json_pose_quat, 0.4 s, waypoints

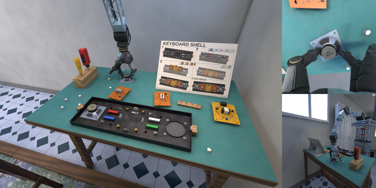R 806 125 36, 0 0 -100, -3 100 0, 52, tips 0 -39 176, 30 122 160, 0 37 178, -30 119 162. Base. Camera 87 -413 523, 69 41 -60, 48 -88 -4
{"arm": {"position": [0.806, 0.125, 0.036], "rotation": [0.002, -0.015, 1.000, 0.000], "gripper": 0.052, "thumb": [0.000, -0.039, 0.176], "index": [0.030, 0.122, 0.160], "middle": [0.000, 0.037, 0.178], "ring": [-0.030, 0.119, 0.162]}, "base": [0.000, 0.000, 0.000]}

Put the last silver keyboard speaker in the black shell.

{"arm": {"position": [0.805, 0.124, 0.036], "rotation": [0.004, -0.010, 1.000, 0.000], "gripper": 0.032, "thumb": [0.000, -0.033, 0.175], "index": [0.030, 0.122, 0.159], "middle": [0.000, 0.026, 0.177], "ring": [-0.030, 0.123, 0.159]}}
